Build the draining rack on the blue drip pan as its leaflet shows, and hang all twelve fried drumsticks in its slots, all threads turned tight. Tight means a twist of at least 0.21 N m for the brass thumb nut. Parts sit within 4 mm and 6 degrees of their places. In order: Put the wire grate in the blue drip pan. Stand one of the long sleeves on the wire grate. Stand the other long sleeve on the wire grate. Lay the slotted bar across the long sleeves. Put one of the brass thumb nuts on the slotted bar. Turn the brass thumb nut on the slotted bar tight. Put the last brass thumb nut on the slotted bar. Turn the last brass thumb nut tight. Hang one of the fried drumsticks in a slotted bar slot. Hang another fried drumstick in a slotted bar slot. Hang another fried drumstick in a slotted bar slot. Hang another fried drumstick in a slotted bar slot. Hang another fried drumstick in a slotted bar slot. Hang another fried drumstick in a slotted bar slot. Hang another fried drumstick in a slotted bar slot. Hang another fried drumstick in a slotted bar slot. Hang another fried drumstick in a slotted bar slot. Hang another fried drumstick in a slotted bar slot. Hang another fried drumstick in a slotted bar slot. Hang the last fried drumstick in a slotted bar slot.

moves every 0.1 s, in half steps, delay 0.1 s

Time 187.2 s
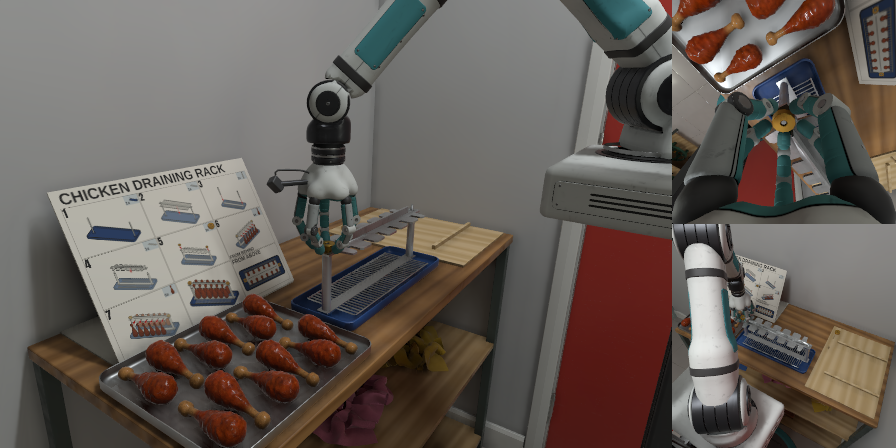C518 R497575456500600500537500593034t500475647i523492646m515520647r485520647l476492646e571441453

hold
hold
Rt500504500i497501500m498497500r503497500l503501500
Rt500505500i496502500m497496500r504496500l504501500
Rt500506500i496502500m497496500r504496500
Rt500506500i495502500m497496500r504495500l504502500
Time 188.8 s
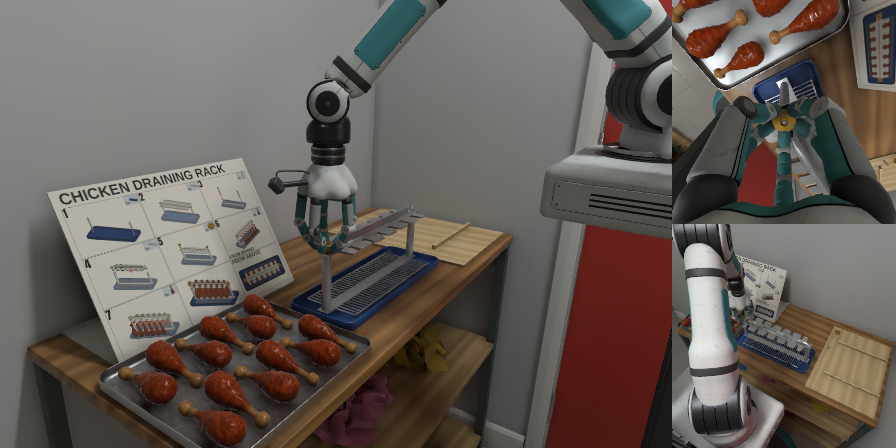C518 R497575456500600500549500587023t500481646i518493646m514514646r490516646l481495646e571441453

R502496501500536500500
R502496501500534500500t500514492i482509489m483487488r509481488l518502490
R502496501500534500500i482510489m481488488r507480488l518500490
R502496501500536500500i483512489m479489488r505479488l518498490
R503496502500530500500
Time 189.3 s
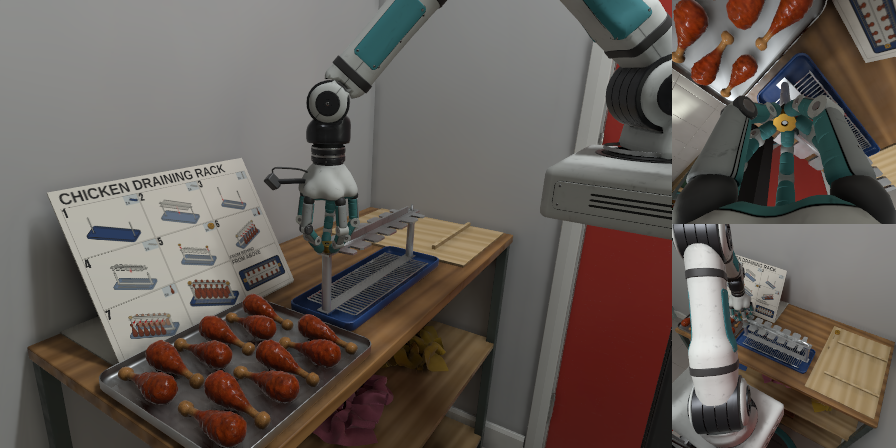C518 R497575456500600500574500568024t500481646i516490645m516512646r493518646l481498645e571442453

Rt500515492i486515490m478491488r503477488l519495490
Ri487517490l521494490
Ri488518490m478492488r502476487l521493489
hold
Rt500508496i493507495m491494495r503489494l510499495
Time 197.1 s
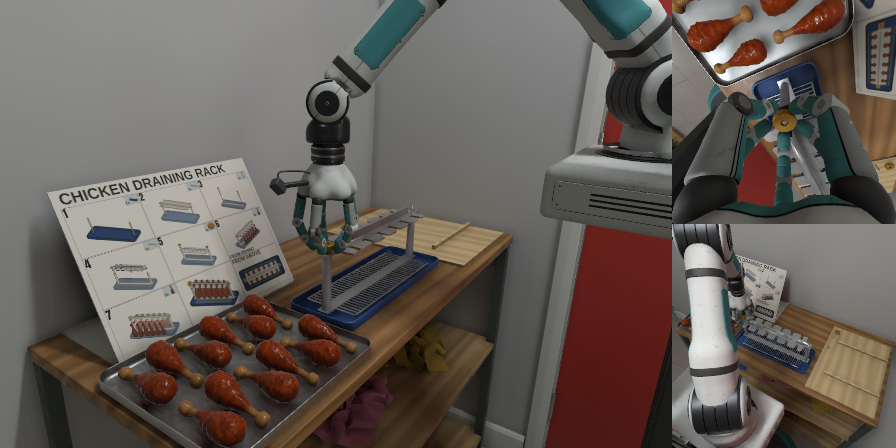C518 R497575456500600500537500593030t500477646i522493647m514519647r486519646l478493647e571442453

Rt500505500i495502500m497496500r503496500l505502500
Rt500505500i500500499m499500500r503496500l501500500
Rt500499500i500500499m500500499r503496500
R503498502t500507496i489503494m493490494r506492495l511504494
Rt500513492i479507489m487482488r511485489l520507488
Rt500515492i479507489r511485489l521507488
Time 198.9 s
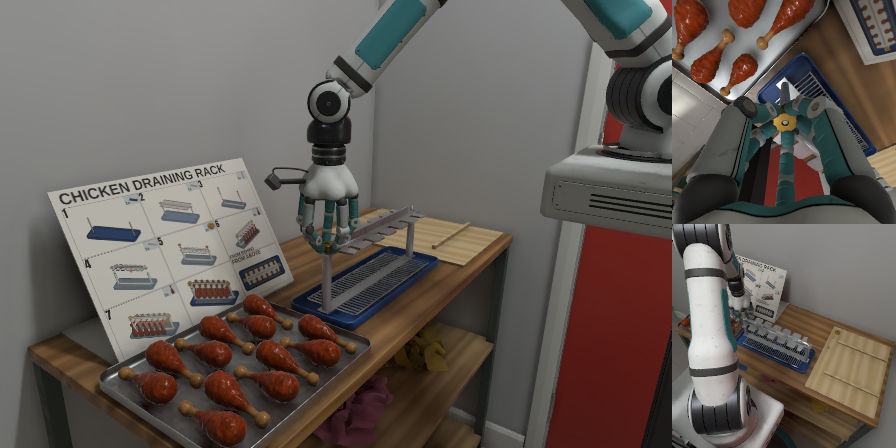C518 R497575456500600500574500567023t500481646i516490646m517512646r494518646l482498646e571441453

R503496502500514500500i479517484m474486484r506474484l528496484
Ri481519485m474488484r505474484l529495483
hold
Ri482520485m473488484r504473484l530494483
Rt500510495i489509493m487492493r505487493l515500493
Rt500501500i499500500m500499500r501500500l500501500
Rt500499500i501500500m501500500r500501500
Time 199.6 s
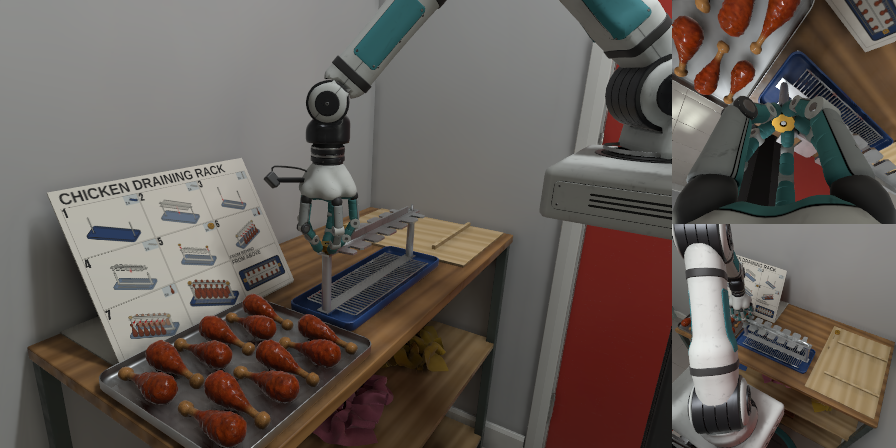C518 R497575456500600500578500563024t500480647i515488646m516512646r493519646l480497647e571441453

Rl500501500
Rt500499499i501501499m499501499r499500499l500500499
Ri501501499m499501499l499500499
Rt500497499i503500499m501503499r497502499l497499499
Rm501503500
Rt500498500i502500500r498501500
Ri503501501m499503501r498500501l499498501
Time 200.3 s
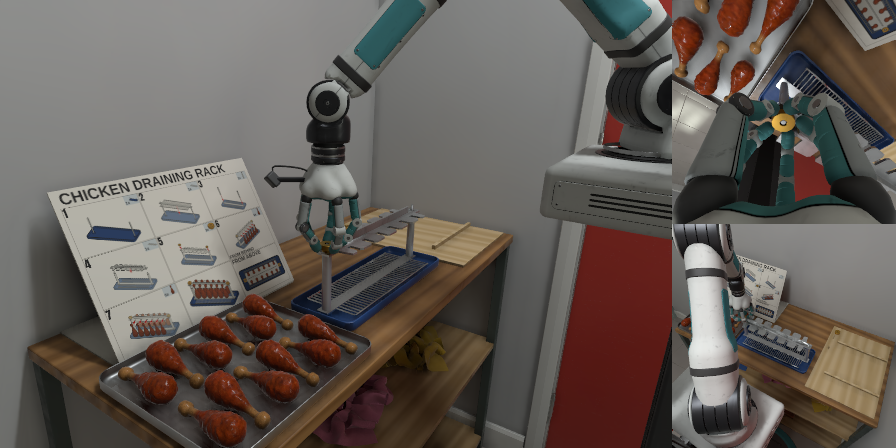C518 R497575456500600500578500562031t500476646i519488645m518515646r491521645l477497646e571441453

R503498500i503503501m498503500r497499501l500497500
Ri503503501m497503500r497498501
Ri502503501r497499501l501498500
Rm498502500
Ri501501500l500499500
Rt500496501i505500500m502504501r497503500l496498500
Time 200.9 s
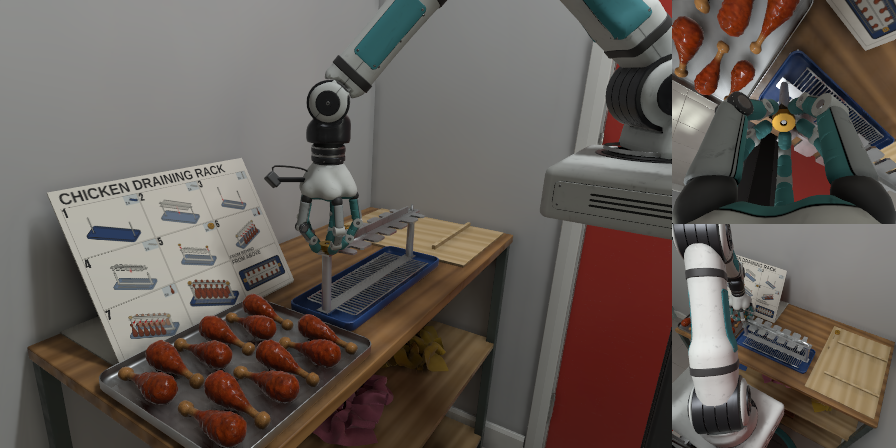C518 R497575456500600500578500562033t500476646i523492647m514519646r486520647l477493647e571441453

R503496500t500494501i506499500m503505501r496504500l495498500
Rt500495500l495498500
hold
hold
hold
R503486502500498500500
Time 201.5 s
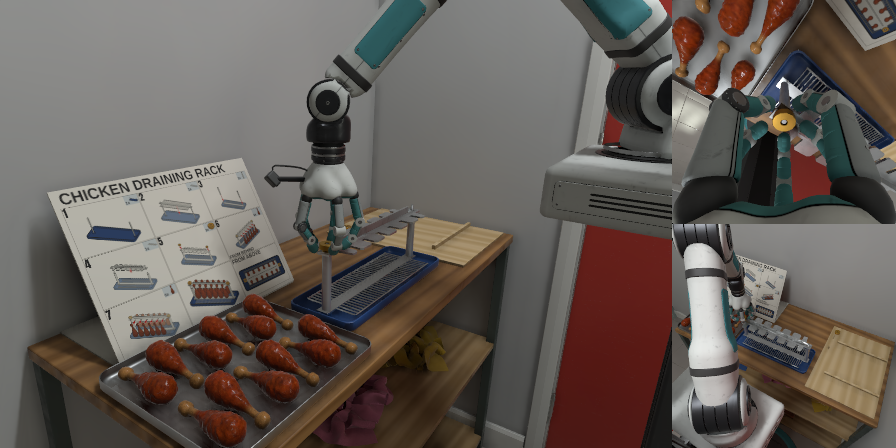C518 R497575456500600500578500562044t500470646i528491647m517524647r483524647l471491646e571441453

R502464507500494500500
R504458521500480500500
R508472543500458500500
R508490559500442500500
R508494566500436500500
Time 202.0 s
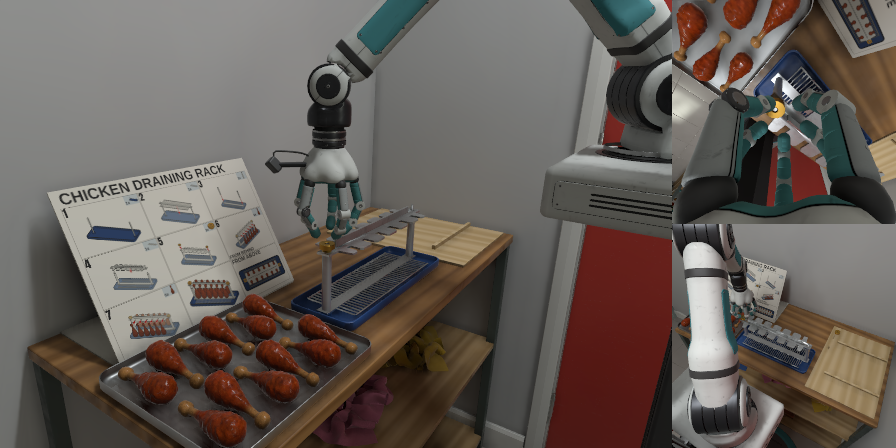C518 R498568462500600500562500579044t500470646i528491647m517524647r483524647l471491646e575438456

R509498572500434500500
R511502578500434500500
R514508588500434500500
R514514595500432500500
R514520601500432500500
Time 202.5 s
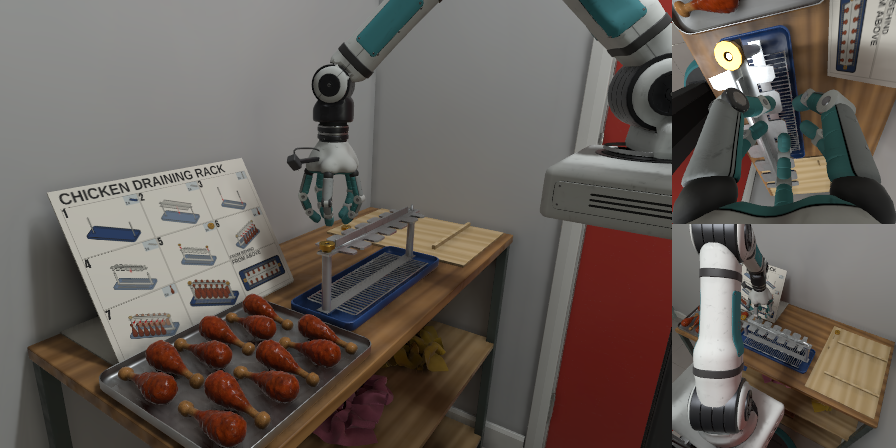C518 R500570484500600500504500600044t500470646i528491647m518524647r483524647l471491646e574440467

R516522605502432501500
R517524610502434501500
R519526614502434501500
R518528616500432500500
R518528616500432500500
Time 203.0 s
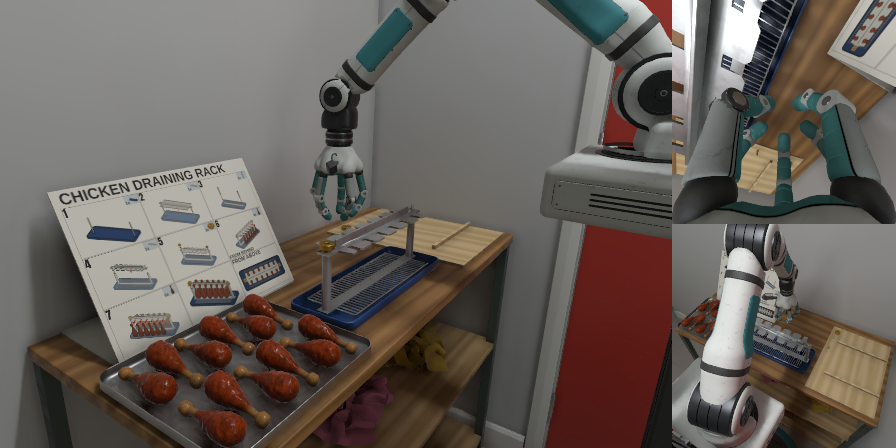C518 R504577514500600500444500583044t500470646i528491647m518524647r483524647l471491646e572448482

R518528613502434501500
R517528608502434501500
R517526600502432501500
R516524595502432501500
R512522587502432501500
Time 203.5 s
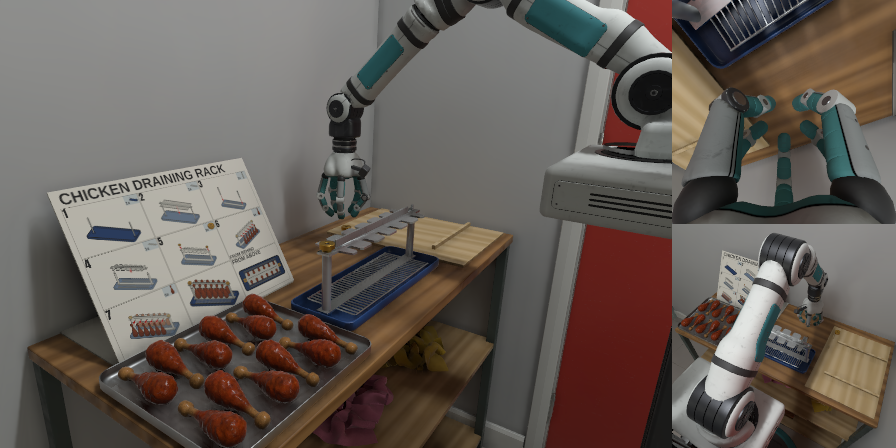C518 R507585544500600499405500532044t500470646i528491647m518524647r483524647l471491646e572461498

R511520578502434501500
R510516570503434500500
R510514560503434500500
R507512548502432501500
R504508538502432501500
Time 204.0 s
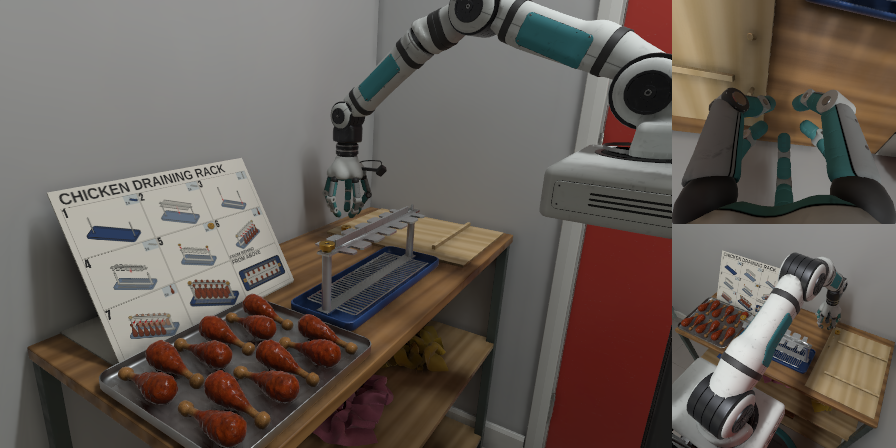C518 R509590564500600500405500470044t500470646i528491647m518524647r483524647l471491646e572472507

R502506531500434500500
R504506528500434500500
R505512534502438501500
R506524542502444501500
R508532543500460500500
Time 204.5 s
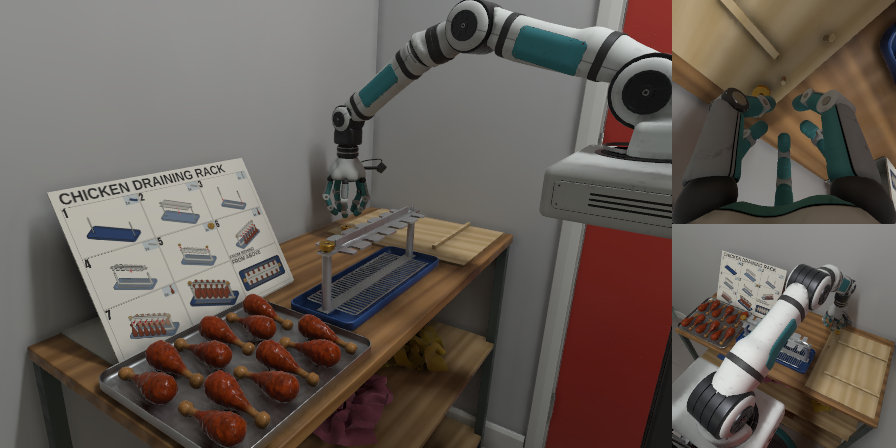C518 R510595575500600500444500417044t500470646i528491647m518524647r483524647l471491646e572481512

R507534538500482500500
R505524526
R504510511
hold
hold
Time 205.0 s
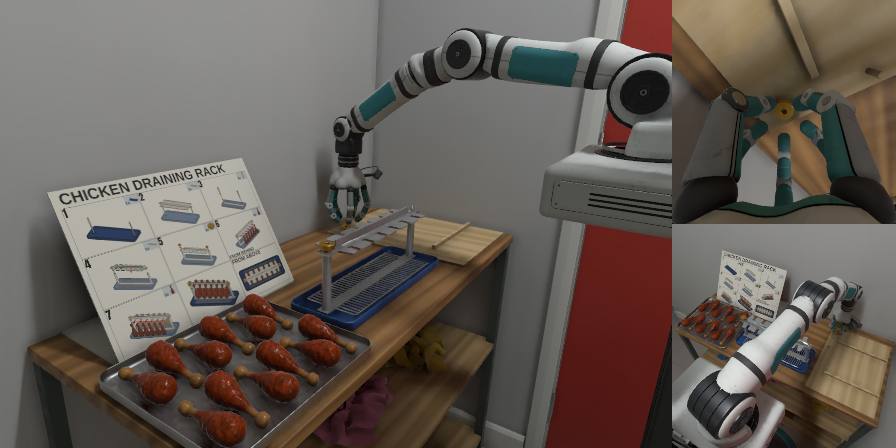C518 R511600581500600500450500413044t500470646i528491647m518524647r483524647l471491646e573490515

hold
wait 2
R498496499
hold
R501498498500498500500
hold
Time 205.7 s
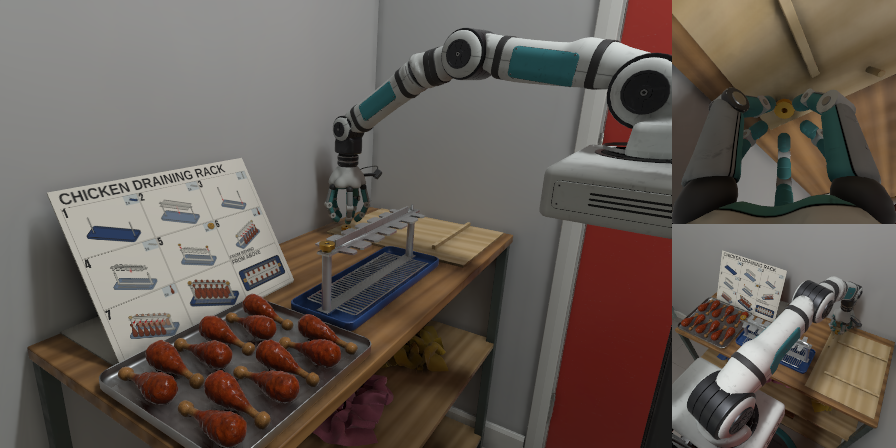C518 R510600581500600500451500413044t500470646i528491647m518524647r483524647l471491646e572490515

hold
R503514500
R503530500
R503534500
R503528500
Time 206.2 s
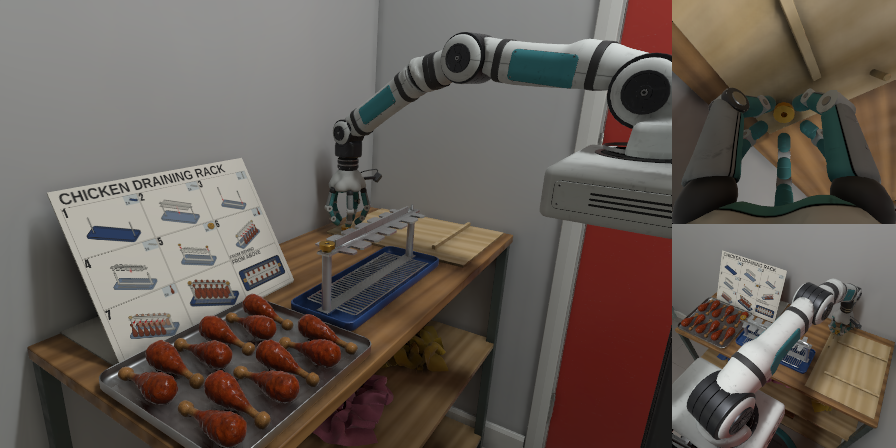C518 R511605581500600500451500413044t500470646i528491647m518524647r483524647l471491646e572495515

R503516500
hold
R501496498
hold
Rt500501500i498501500m498498500r501498500l501500500
